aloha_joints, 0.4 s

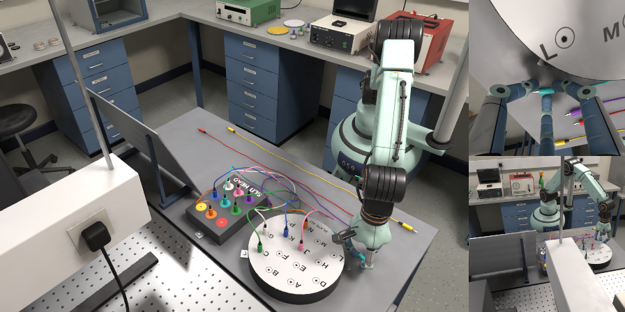R joints -26 32 87 -4 52 172, 478 246 19, -1 1 -100, -81 -58 0, 23, tips 0 -23 146, 15 8 146, -15 9 147. Torso joints 232. Base. Camera 1043 399 766, -53 -57 -63, -70 71 -4
[-0.454, 0.562, 1.519, -0.070, 0.914, 3.009, 0.16, 0.000, -0.023, 0.146, 0.015, 0.008, 0.146, -0.015, 0.009, 0.147, 0.232, 0.000, 0.000, 0.000]

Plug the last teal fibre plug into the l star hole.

[-0.451, 0.497, 1.519, -0.072, 0.982, 2.812, 0.18, 0.000, -0.021, 0.147, 0.018, 0.010, 0.147, -0.017, 0.010, 0.147, 0.232, 0.000, 0.000, 0.000]
